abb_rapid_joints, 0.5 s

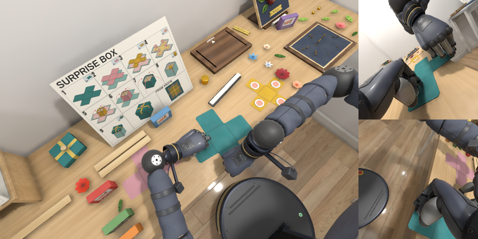R joints 62 17 -83 111 66 -75 9, 347 60 9, -12 -24 -96, 12 96 -25, 0, tips 21 44 80, 17 48 124, 6 44 75, -10 40 66, -22 39 60. L joints 29 27 -24 84 100 -85 -76, 482 95 11, -7 -50 -86, 13 85 -51, 0, tips 21 -45 81, 17 -47 124, 6 -43 75, -10 -40 66, -23 -39 60. Torso joints 635. Base. Camera 377 252 653, 36 -20 -91, -61 -79 -6
T_ROB_R: MoveAbsJ [62.5,17.3,-82.8,110.5,66.4,-74.8,8.9], vmax, fine, tool0;
T_ROB_R: g_MoveTo 0.0;
T_ROB_R: Set_thumb [21.1,44.4,80.2];
T_ROB_R: Set_index [17.2,47.5,124.4];
T_ROB_R: Set_middle [6.1,43.6,74.6];
T_ROB_R: Set_ring [-10.1,40.0,66.3];
T_ROB_R: Set_little [-21.8,38.6,59.5];
T_ROB_L: MoveAbsJ [28.8,26.7,-24.0,83.5,100.4,-85.0,-76.2], vmax, fine, tool0;
T_ROB_L: g_MoveTo 0.0;
T_ROB_L: Set_thumb [20.8,-44.5,80.6];
T_ROB_L: Set_index [17.3,-47.3,124.3];
T_ROB_L: Set_middle [6.3,-43.3,74.6];
T_ROB_L: Set_ring [-10.2,-40.2,65.8];
T_ROB_L: Set_little [-22.5,-39.0,59.8];
Set_torso [634.9];
Set_base [0.0,0.0,0.0];

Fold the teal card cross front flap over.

T_ROB_R: MoveAbsJ [63.9,22.2,-75.7,112.6,71.4,-71.8,4.6], vmax, fine, tool0;
T_ROB_R: Set_thumb [21.4,44.6,80.4];
T_ROB_R: Set_index [17.4,47.7,124.1];
T_ROB_R: Set_middle [6.0,43.2,74.7];
T_ROB_R: Set_ring [-10.1,39.6,66.1];
T_ROB_R: Set_little [-21.7,38.6,59.4];
T_ROB_L: MoveAbsJ [28.6,26.5,-24.5,82.9,99.7,-84.8,-76.7], vmax, fine, tool0;
T_ROB_L: Set_thumb [20.7,-44.6,80.7];
T_ROB_L: Set_index [17.5,-43.5,123.1];
T_ROB_L: Set_middle [6.1,-42.9,74.3];
T_ROB_L: Set_ring [-10.2,-40.2,65.7];
T_ROB_L: Set_little [-22.4,-38.3,59.5];
